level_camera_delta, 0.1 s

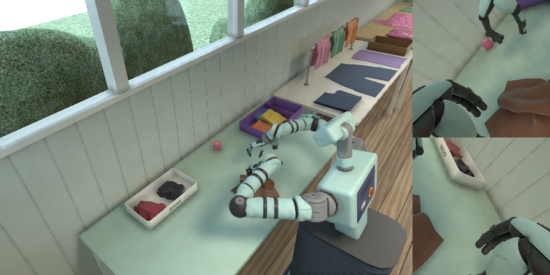R 227 1136 1349, -6 100 1, -98 -6 18, 42, tips 12 12 105, 18 66 105, 3 66 105. L 202 1136 1169, -3 100 4, 67 5 -74, 42, tips 12 -12 104, 18 -67 106, 3 -67 105. Base. Camera 1267, -3 59 80, 100 5 0

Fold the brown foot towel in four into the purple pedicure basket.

R492503487500493499499t500500500i500500500m500500500 L457502506500500500498t500499500i500500500m500501500
